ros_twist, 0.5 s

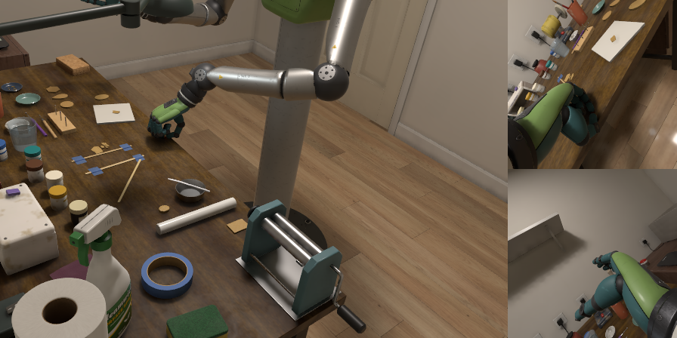R 594 -197 311, 84 54 4, 48 -78 40, 96, tips 15 -12 123, 21 106 124, 4 106 125, -13 107 122, -28 104 102. L 538 84 -3, 4 8 -100, -90 43 0, 0, tips 18 -35 106, 19 -55 107, 7 -43 71, -10 -40 63, -21 -39 57. Camera 1124 1165 764, -54 -63 -57, -80 59 11

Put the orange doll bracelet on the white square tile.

right_twist: {linear: {x: 0.000, y: 0.000, z: 0.000}, angular: {x: 0.00, y: 0.00, z: 0.00}}
right_gripper: {position: 0.096}
right_thumb: {thumb_x: 0.000, thumb_y: 0.000, thumb_z: 0.000}
right_index: {index_x: 0.000, index_y: 0.000, index_z: 0.000}
right_middle: {middle_x: 0.000, middle_y: 0.000, middle_z: 0.000}
right_ring: {ring_x: 0.000, ring_y: 0.000, ring_z: 0.000}
right_little: {little_x: 0.000, little_y: 0.000, little_z: 0.000}
left_twist: {linear: {x: 0.020, y: -0.012, z: 0.034}, angular: {x: 0.00, y: 0.00, z: 0.00}}
left_gripper: {position: 0.000}
left_thumb: {thumb_x: 0.000, thumb_y: 0.000, thumb_z: 0.000}
left_index: {index_x: 0.000, index_y: 0.000, index_z: 0.000}
left_middle: {middle_x: 0.000, middle_y: -0.001, middle_z: -0.009}
left_ring: {ring_x: 0.000, ring_y: -0.001, ring_z: -0.005}
left_little: {little_x: -0.001, little_y: -0.003, little_z: -0.006}
